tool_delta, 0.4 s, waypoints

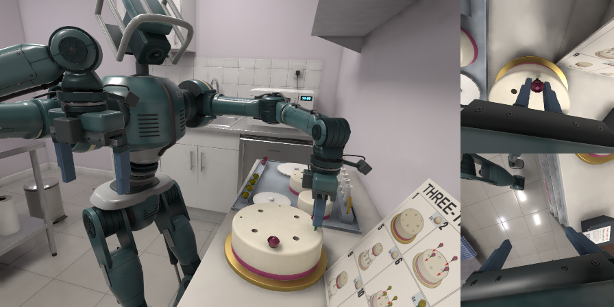R -228 185 405, 0 100 0, 95 0 -33, 110. L 219 321 529, 0 100 0, -27 0 -96, 24. Base. Camera 438, 1 30 95, 100 -4 0

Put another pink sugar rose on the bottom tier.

R499500501500502499500 L500500518500500500494 B500499500
